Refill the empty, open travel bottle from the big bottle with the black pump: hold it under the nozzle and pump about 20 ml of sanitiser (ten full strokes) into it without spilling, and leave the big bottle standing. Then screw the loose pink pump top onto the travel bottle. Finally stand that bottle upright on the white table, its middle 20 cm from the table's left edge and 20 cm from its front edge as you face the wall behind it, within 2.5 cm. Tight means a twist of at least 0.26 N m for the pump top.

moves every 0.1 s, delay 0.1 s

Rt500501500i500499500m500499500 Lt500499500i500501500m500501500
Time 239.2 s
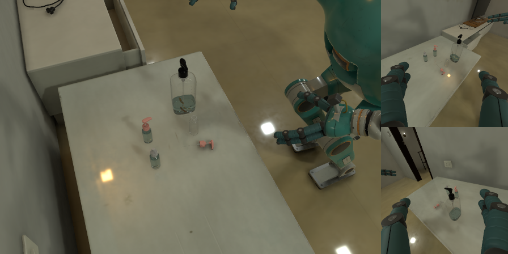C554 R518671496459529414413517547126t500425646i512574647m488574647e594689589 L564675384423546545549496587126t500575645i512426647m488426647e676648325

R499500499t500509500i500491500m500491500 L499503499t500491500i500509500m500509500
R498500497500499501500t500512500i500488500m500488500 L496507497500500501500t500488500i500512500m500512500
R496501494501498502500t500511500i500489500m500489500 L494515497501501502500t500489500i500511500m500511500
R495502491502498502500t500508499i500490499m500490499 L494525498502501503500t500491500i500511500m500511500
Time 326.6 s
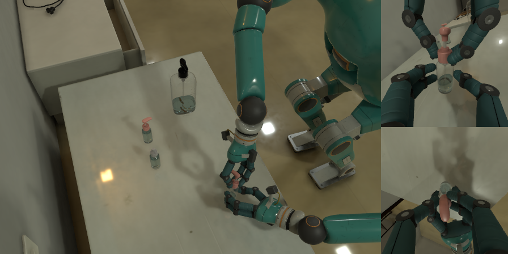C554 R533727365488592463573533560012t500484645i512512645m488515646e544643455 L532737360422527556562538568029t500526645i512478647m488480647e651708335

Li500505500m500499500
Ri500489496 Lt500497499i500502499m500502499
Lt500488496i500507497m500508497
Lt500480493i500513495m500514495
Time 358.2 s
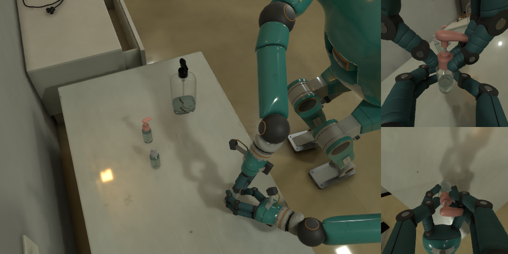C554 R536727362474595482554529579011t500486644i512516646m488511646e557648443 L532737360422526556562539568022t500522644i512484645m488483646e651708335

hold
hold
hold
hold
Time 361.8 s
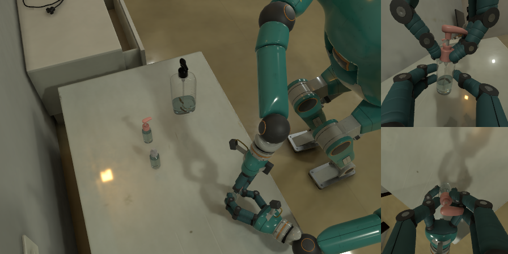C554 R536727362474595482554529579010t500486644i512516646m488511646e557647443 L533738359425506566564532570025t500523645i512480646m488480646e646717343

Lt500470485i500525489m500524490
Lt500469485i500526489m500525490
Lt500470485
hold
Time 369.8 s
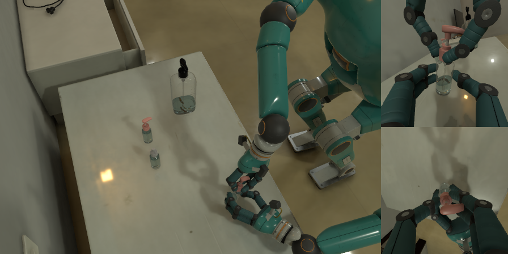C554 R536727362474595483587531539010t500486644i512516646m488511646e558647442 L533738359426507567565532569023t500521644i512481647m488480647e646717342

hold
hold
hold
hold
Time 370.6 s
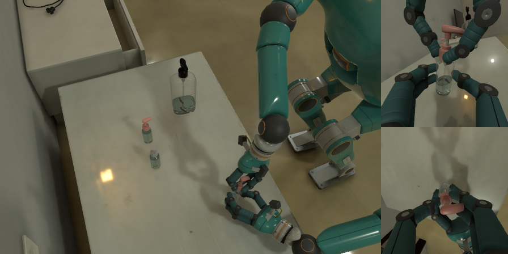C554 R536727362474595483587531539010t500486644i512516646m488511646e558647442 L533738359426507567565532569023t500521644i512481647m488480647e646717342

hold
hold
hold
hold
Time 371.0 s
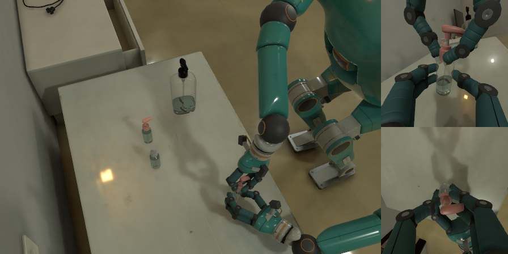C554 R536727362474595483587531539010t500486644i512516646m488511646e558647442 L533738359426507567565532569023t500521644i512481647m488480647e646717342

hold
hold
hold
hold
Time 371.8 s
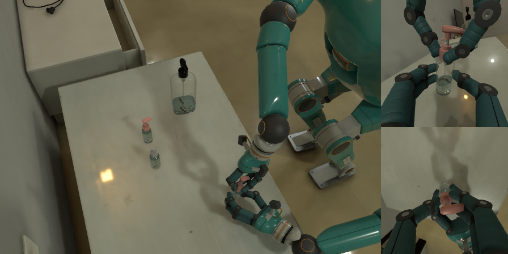C554 R536727362474595483587531539010t500486644i512516646m488511646e558647442 L533738359426507567565532569023t500521644i512481647m488480647e646717342

R500499500t500498500i500502500m500502500
Rt500498500i500503500m500502500
Rt500497500i500503499m500502499 Lt500471487m500525487
R500499500t500491500i500508499m500510499 Lt500470486i500525487m500524488
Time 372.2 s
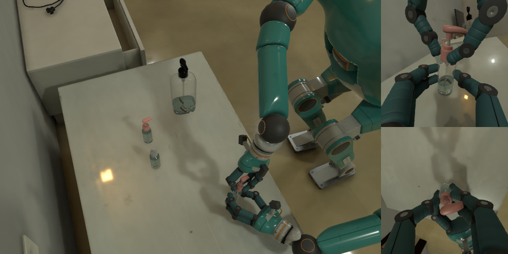C554 R536727362474595483587531538016t500484644i512519647m488515647e558647443 L533738359425507566564532570023t500524646i512483645m488483645e646717343

R501497501t500482501i500518499m500520499
R502493502t500482501i500522499m500525498
R506487503i500513500m500517500
R508481505t500493500i500504500m500506500 L500500499t500469485i500523489m500523489
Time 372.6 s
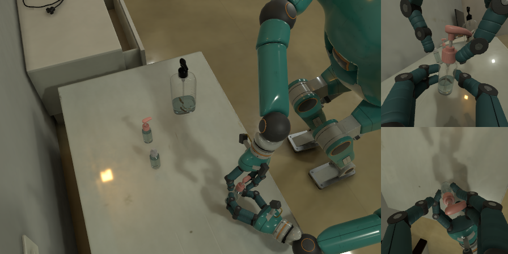C554 R536725363474595483587531538047t500469645i512533646m488532646e558645443 L533738359425507566564532570023t500524646i512485644m488484644e646717343

R509476510m500499501 L499501498501499498500
R508475516 L497503496503499495500
R504478523 L494506492506498492500
R500482528e483475523 L492509489509497488500
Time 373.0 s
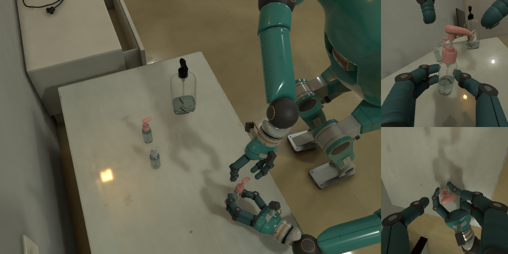C554 R539716367474595483587531538059t500462645i512538646m488538647e555634447 L532738358425508565564528571023t500524646i512485644m488484644e646717342

R497487530e477485528 L491511488510497486500
R495490528e476494527 L491509488509497487500
R496494521e481499522 L493507491507498490500
R498496513e488501513 L495504495504499494500
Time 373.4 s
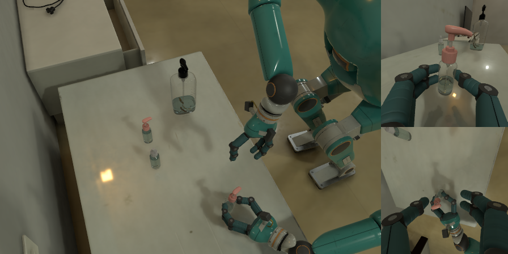C554 R539709379474595482587531538058t500462645i512538646m488537647e546626459 L528743353424513563564506576023t500524646i512485644m488484644e641715340

R499499507e494502506 L498503498502499497500
L500501499
Lt500468485i500522490m500522490
hold
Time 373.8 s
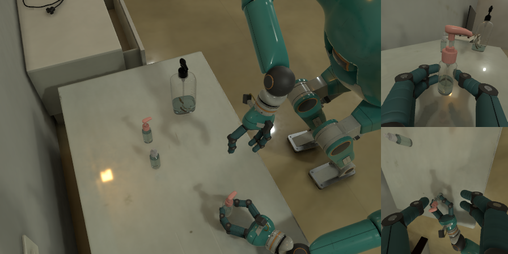C554 R538708383474595483587531538058t500462645i512538646m488537647e543627463 L527744352424515563564499577023t500524646i512484644m488484644e639714340

hold
hold
hold
hold
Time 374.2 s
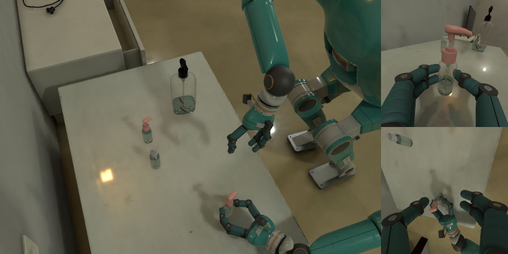C554 R538708383474595483587531538058t500462645i512538646m488537647e543627462 L527744352424515563564499577023t500524646i512484644m488484644e639714340

hold
hold
hold
hold
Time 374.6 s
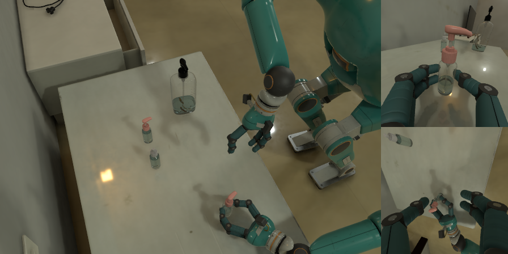C554 R538708383474595483587531538058t500462645i512538646m488537647e543627462 L527744352424515563563499577023t500524646i512484644m488484644e639714340

hold
hold
L499501500500500499500t500470486i500521492m500521492
L498503500499500498500t500472488i500519493m500519493
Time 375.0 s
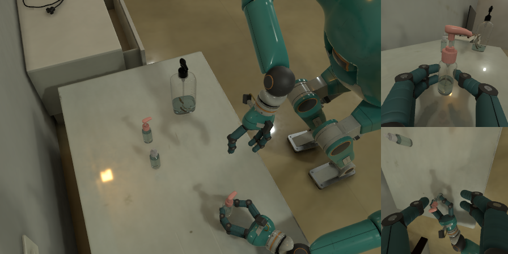C554 R538708383474595483587531538058t500462645i512538646m488537647e543627462 L527744352424515563563499577023t500524646i512484644m488484644e639714340

L498505499498500498500t500474489i500518493m500518493
L498507498498501498500t500476490i500517493m500517493
L498508499499501498500t500478491i500516494m500516494
L498507500499500499500t500479492i500515495m500515495
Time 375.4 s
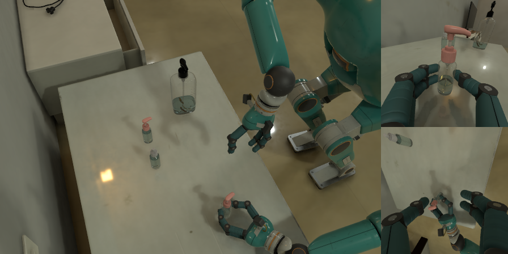C554 R538708383474595483587531538058t500462645i512538646m488537647e543627462 L527746351425518563564498577023t500524646i512483645m488483645e638713339

L499505500m500514495
L500504500t500480492i500514495
L501504500500500499500t500481493m500514495
L501504500i500514495m500513495
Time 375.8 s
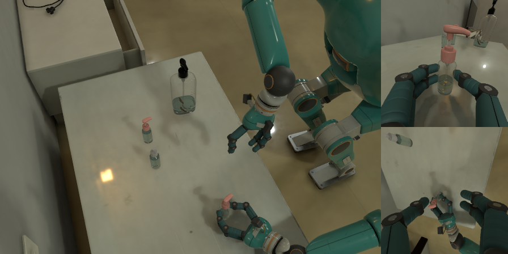C554 R538708383474595483587531538058t500462645i512538646m488537647e543627462 L526748351425519563564499577024t500524646i512483646m488483645e637714340

hold
Li500513495
hold
hold
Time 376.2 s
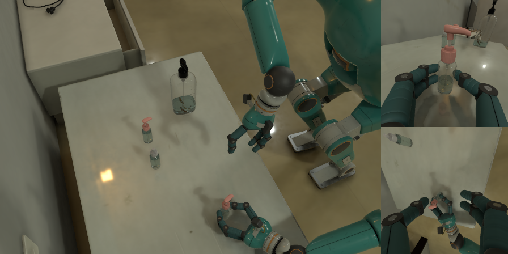C554 R538708383474595483587531538058t500462645i512538646m488537647e543627462 L526748351425519563564498577024t500524646i512483646m488483645e637714340

hold
hold
hold
hold
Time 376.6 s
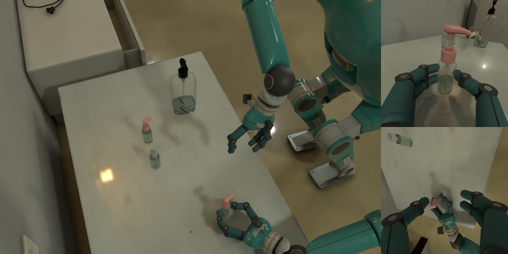C554 R538708383474595483587531538058t500462645i512538646m488537647e543627462 L526748351425519563564498577024t500524646i512483646m488483645e637714340

hold
hold
hold
L500503500t500485495i500510497m500509497
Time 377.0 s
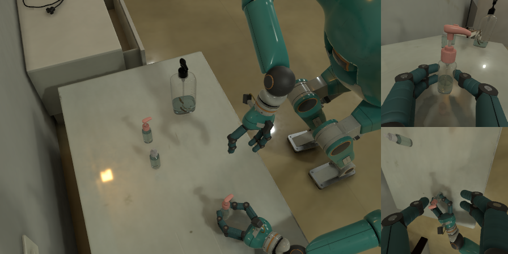C554 R538708383474595483587531538058t500462645i512538646m488537647e543627462 L526748351425519563564498577024t500524646i512483646m488483645e637714340

L500501500t500495498i500503499m500503499
Lt500501500i500499500m500499500
Lt500502500i500498500m500498500
Lt500503500i500497500m500497500
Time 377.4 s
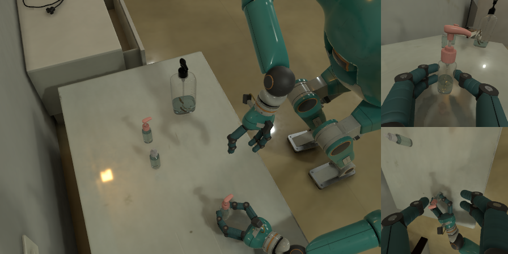C554 R538708383474595483587531538058t500462645i512538646m488537647e543627462 L526748351425520563564498577026t500525646i512482646m488481646e637713340

L501501500t500504500i500496500m500496500
L502500499t500511499i500486500m500487500
L504498497t500512500i500483501m500484501
L508497494t500509500m500486501
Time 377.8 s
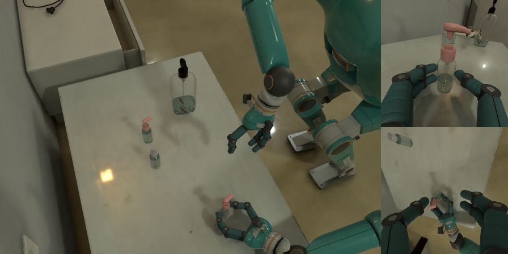C554 R538708383474595483587531538058t500462645i512538646m488537647e543627462 L526748351425520563564498577037t500530646i512477646m488476646e637714340

L511496491
L514492488e512491493
L517488486e515488491
L518482485e517489491
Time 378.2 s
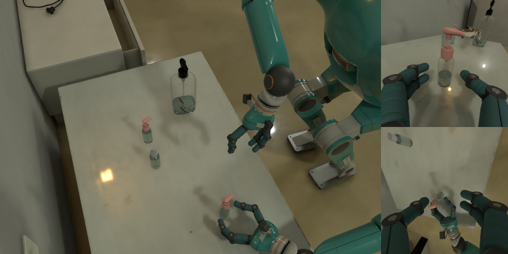C554 R538708383474595483587531538058t500462645i512538646m488537647e543627462 L531746347425520563564498577059t500539646i512463647m488463647e641711337

L517479485e518493494
L515477487e516493494
L513478490
L509484493
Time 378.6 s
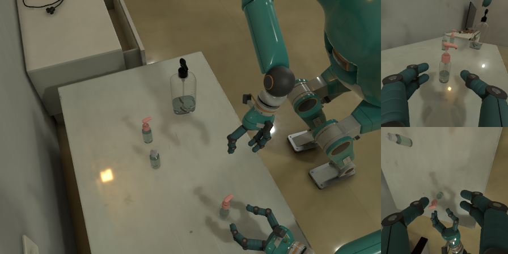C554 R538708383474595483587531538058t500462645i512538646m488537647e543627462 L538737341425520563564498577059t500539646i512463647m488463647e649707334

L505490495
hold
hold
L500500500
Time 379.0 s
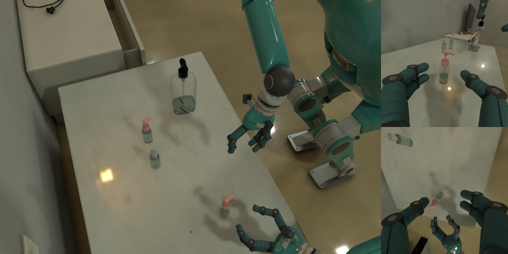C554 R538708383474595483587531538058t500462645i512538646m488537647e543627462 L541732339425520563564498577059t500539646i512463647m488463647e652705333

hold
hold
hold
hold
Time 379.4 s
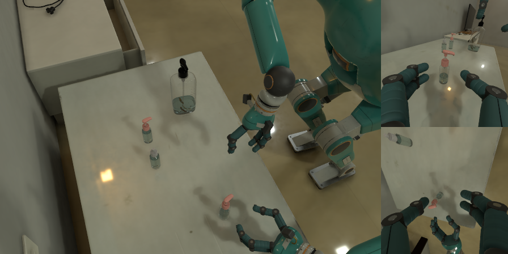C554 R538708383474595483587531538058t500462645i512538646m488537647e543627462 L541732339425520563564498577059t500539646i512463647m488463647e652705333

hold
hold
hold
hold
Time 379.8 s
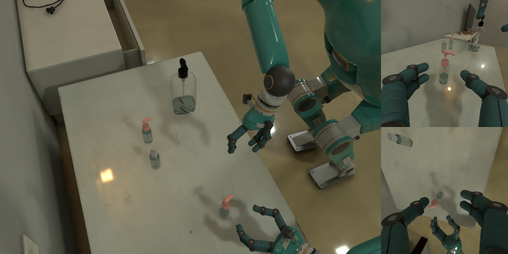C554 R538708383474595483587531538058t500462645i512538646m488537647e543627462 L541732339425520563564498577059t500539646i512463647m488463647e652705333

hold
hold
hold
hold
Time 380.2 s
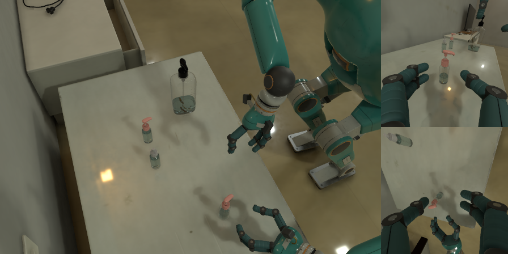C554 R538708383474595483587531538058t500462645i512538646m488537647e543627462 L541732339425520563564498577059t500539646i512463647m488463647e652705333

hold
hold
hold
hold
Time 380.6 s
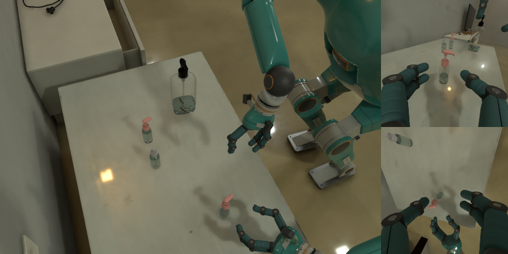C554 R538708383474595483587531538058t500462645i512538646m488537647e543627462 L541732339425520563564498577059t500539646i512463647m488463647e652705333

hold
hold
hold
hold
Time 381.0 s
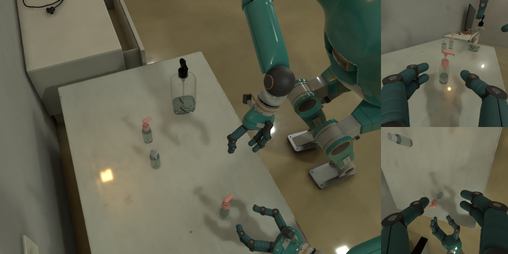C554 R538708383474595483587531538058t500462645i512538646m488537647e543627462 L541732339425520563564498577059t500539646i512463647m488463647e652705333

hold
hold
hold
hold
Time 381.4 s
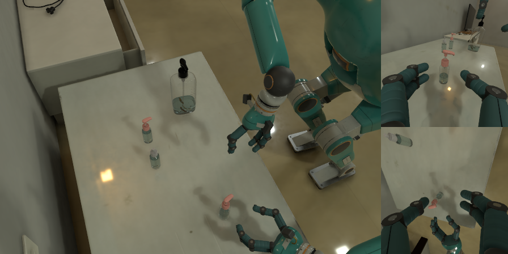C554 R538708383474595483587531538058t500462645i512538646m488537647e543627462 L541732339425520563564498577059t500539646i512463647m488463647e652705333

done
